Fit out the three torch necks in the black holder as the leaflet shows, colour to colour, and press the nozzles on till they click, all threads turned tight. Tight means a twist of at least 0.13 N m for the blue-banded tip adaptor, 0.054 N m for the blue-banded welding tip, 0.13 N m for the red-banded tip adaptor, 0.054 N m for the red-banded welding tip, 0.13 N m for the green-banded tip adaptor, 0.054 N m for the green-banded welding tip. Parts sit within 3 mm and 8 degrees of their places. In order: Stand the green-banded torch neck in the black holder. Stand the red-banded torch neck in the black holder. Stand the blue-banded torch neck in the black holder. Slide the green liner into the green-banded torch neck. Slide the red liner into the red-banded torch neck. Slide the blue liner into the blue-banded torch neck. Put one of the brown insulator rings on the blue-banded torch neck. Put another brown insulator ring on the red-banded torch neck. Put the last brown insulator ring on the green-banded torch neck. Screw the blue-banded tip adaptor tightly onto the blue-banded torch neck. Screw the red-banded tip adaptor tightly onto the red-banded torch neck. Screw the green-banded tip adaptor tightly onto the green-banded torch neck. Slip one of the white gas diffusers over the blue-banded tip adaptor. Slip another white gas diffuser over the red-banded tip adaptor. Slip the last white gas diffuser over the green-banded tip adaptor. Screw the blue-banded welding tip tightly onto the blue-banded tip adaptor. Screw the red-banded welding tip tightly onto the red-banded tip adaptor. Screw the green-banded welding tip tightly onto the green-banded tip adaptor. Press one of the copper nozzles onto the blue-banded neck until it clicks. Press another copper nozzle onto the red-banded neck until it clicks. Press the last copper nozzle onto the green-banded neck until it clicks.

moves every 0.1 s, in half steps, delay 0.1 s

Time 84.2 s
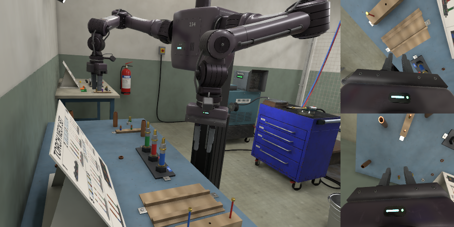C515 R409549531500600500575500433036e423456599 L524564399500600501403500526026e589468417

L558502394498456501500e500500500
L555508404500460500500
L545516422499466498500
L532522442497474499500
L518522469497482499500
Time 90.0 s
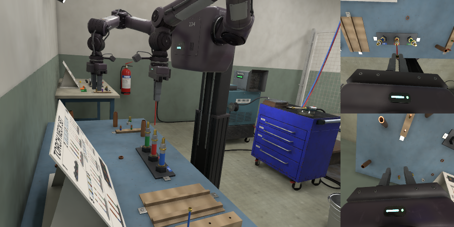C515 R408549531500600500575500433036e423456599 L485543465500600500468500595008e536444420

hold
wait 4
L505500497
hold
hold
hold
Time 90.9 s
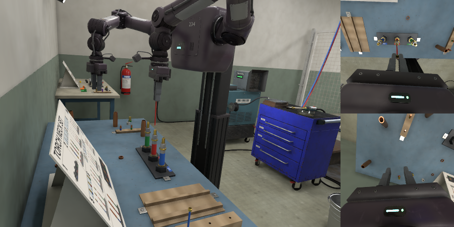C515 R408549531500600500575500433036e423456599 L486543465500600500468500595008e537444420

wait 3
L503514498501500502500
L503528498
L502528499503500501500
L502526499
L503536501
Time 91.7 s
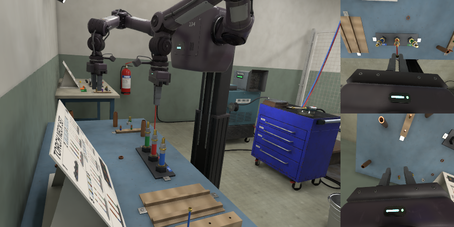C515 R408549531500600500575500433036e423456599 L486548464500600501468499595008e536447419

L507560500500500500500
L506574498
L506584498
L498500497501500502500
hold
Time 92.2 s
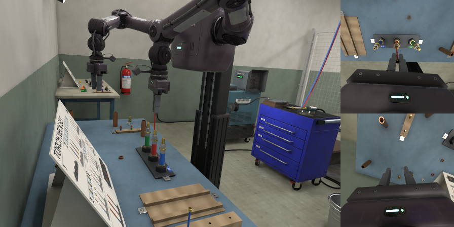C515 R408549531500600500575500433036e423456599 L485555464499600500468499595008e534451419

L503500501500500500500
hold
hold
L504484502
L504468502
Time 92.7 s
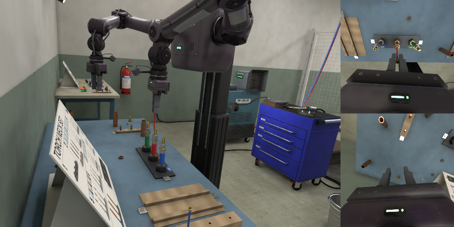C515 R408549531500600500575500433036e423456599 L485555464499600500468499595008e534451419

L506462501
L506466501
L504470502
L506476501
L503486501
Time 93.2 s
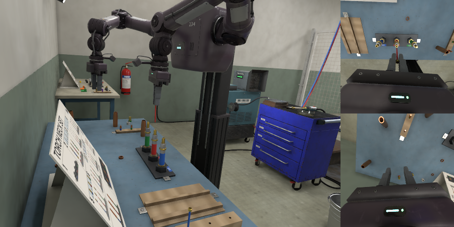C515 R408549531500600500575500433036e423456599 L485546465499600500468499595008e537447419

hold
hold
hold
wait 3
L503508501
L502516499
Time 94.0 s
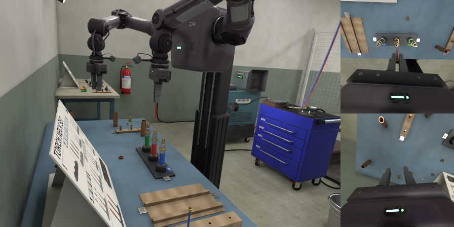C515 R408549531500600500575500433036e423456599 L485545465499600500468499595008e537447419

L502514499
L502508499500500500500
L502504499
hold
hold
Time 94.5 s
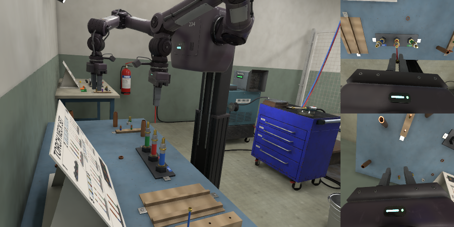C515 R408549531500600500575500433036e423456599 L485548464499600501468499595008e536448419

L504500500
hold
L506500501
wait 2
L501500502
hold
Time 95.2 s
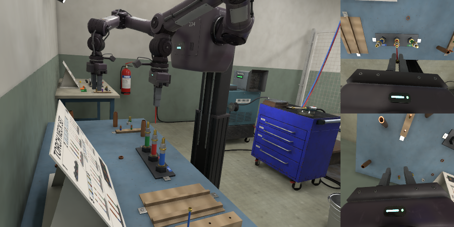C515 R408549531500600500575500433036e423456599 L485548464499600500468499595008e536448419

hold
hold
L502502499
L502504499
hold
L504500500
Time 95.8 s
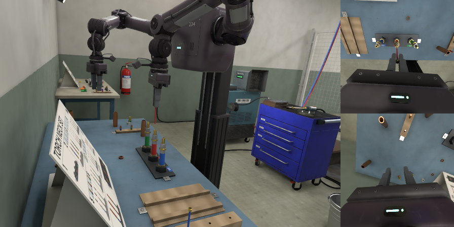C515 R408549531500600500575500433036e423456599 L485549464499600501468499595008e536449419

hold
hold
L503522501
L503546501e477520505
L500562500500500500500
L502566499
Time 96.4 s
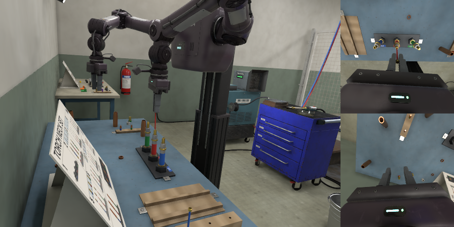C515 R408549531500600500575500433036e423456599 L485556464499600500468500595008e534451419

L503566501
L503558501
L504544500
L503528501
L503514501
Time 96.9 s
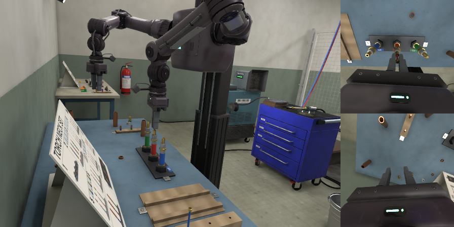C515 R408549531500600500575500433036e423456599 L485572464500600501468499595008e529461419

hold
hold
L503498501500500500512
hold
hold
hold
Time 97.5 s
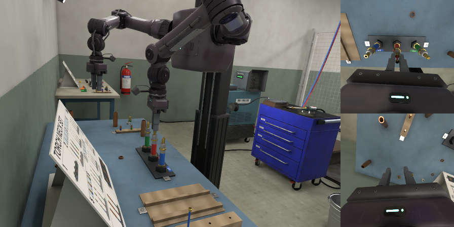C515 R408549531500600500575500433036e423456599 L485573464499600500468499595020e528462419

hold
hold
hold
hold
L503482493500496500506
L507464481500492500500
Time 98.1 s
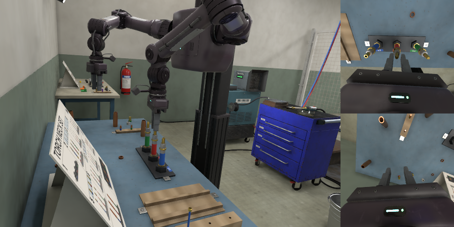C515 R408549531500600500575500433036e423456599 L485573464499600500468499595020e528462419

L516466450500480500500
L526476415500466500500
L531484388500458500500e596508472
L537492375500454500500
L537496372500452500500
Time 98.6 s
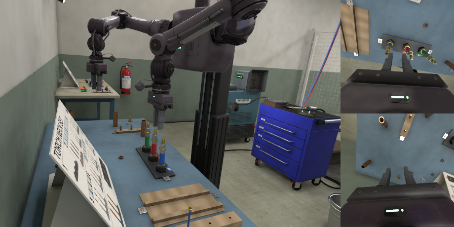C515 R408549531500600500575500433036e423456599 L489565447499600500446499584026e546459414

L536496373499454498500
L534496374499454498500
L535496372500452500500e539502501
L535496372498452501500
L536496373497452499500
